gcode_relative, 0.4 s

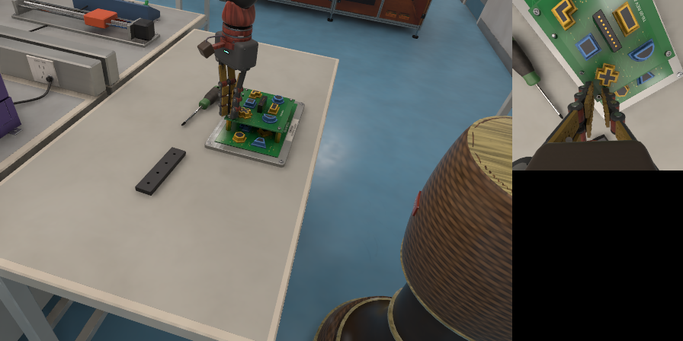R 676 -20 72, 0 1 -100, -93 36 0, 13. Camera 335 660 531, 27 -71 -65, -90 -43 11

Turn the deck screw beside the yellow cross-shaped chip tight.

G91 G1 X4.2 Y30.3 Z-0.3 A-0.4 B0.1 C-0.1 S13.1
